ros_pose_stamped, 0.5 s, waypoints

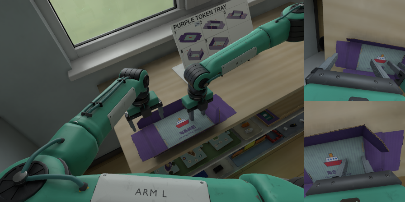R 509 164 14, 0 0 -100, -1 -100 0, 44. L 540 366 83, 1 0 -100, -2 -100 0, 105. Base. Camera 110 440 633, 67 -17 -72, -42 -89 -18
right_pose: {position: {x: 0.5089, y: 0.1644, z: 0.0138}, orientation: {x: -1.000, y: 0.007, z: -0.002, w: 0.000}}
right_gripper: {position: 0.0441}
left_pose: {position: {x: 0.5403, y: 0.3657, z: 0.0832}, orientation: {x: 1.000, y: -0.010, z: 0.003, w: 0.001}}
left_gripper: {position: 0.1050}
base: {forward: 0.0000, left: 0.0000, turn_left: 0.000}

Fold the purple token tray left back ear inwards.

right_pose: {position: {x: 0.5087, y: 0.1639, z: 0.0050}, orientation: {x: -1.000, y: 0.007, z: 0.000, w: 0.001}}
right_gripper: {position: 0.0442}
left_pose: {position: {x: 0.5584, y: 0.3964, z: 0.0890}, orientation: {x: 1.000, y: -0.010, z: 0.003, w: 0.004}}
base: {forward: 0.0000, left: 0.0001, turn_left: 0.000}
